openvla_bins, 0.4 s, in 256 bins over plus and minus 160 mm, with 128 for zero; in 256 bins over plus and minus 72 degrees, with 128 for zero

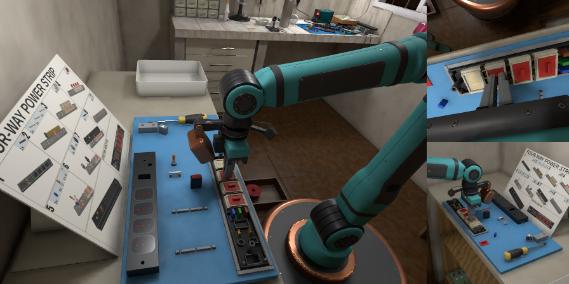R 38 76 666, -8 79 61, 19 61 -77, 5. Camera 514, 9 -79 -61

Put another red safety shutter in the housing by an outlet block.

128 126 126 129 128 128 46
